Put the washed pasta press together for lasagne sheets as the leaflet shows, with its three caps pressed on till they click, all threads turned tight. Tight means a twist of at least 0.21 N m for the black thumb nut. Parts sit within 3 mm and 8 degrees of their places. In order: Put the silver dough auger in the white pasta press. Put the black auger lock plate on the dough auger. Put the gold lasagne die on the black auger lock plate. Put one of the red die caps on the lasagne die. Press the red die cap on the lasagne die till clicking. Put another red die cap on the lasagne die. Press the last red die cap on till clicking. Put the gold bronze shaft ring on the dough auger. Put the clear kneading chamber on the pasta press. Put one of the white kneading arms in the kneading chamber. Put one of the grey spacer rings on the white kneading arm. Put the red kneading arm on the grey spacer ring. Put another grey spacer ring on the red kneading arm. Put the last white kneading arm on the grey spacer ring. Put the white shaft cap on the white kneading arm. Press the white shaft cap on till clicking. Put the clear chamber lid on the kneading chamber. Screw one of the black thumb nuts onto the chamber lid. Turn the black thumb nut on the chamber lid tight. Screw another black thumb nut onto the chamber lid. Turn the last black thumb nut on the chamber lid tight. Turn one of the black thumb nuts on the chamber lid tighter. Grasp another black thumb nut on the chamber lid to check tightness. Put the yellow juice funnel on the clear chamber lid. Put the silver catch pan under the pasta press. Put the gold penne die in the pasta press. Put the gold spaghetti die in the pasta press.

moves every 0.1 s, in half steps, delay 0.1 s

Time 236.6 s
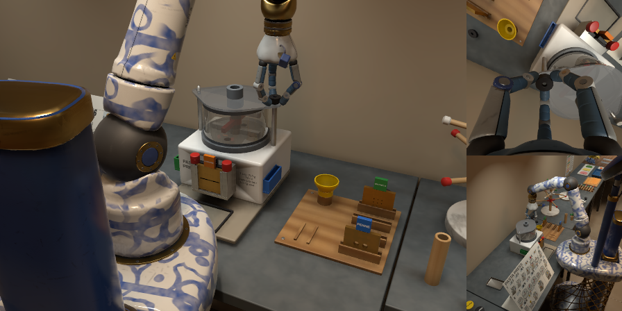C529 R519597497500600500415500553023t500482646i517509646m483511646e480503433

R501500502500610500500i481491490m515487491
R503500500500610500500
R503500500499610498500
R503500500499612498500
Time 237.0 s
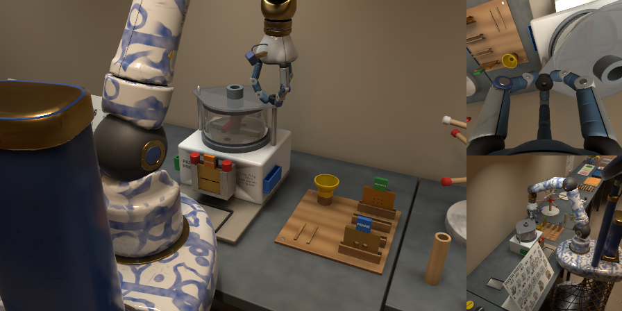C529 R519597498500600500488500599023t500481646i517509646m483511646e476502436

R503500500500602500500
R503500500500566500500
hold
Rt500515493i481492490m515487491
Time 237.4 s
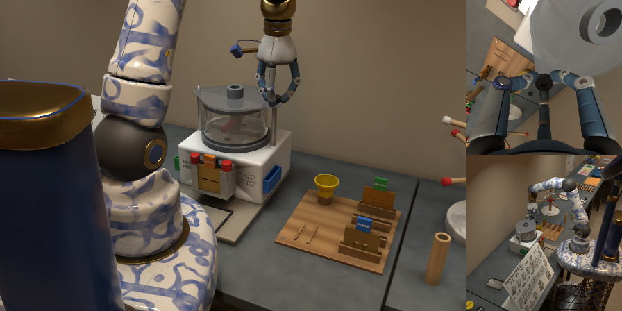C529 R519597498500600500536500593023t500481646i517509646m483510646e475502436

hold
R504500499500504500500t500519490i477490487m518484488
R504500499500520500500t500527484i467484477m528479479
R503500500499536498500t500529483i466483475m530478477
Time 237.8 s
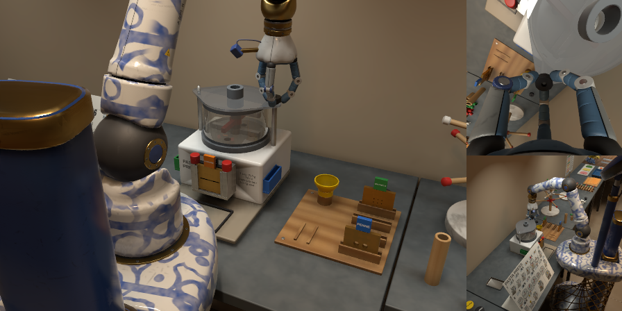C529 R519597498500600501542500591023t500481646i517509646m484510645e475502437

R502500499499542498500t500529482i465483474m528478477
R500500500500544500500m526478478
R497500502500540500500m523477479
R495500504500534500500i459486473m521477480
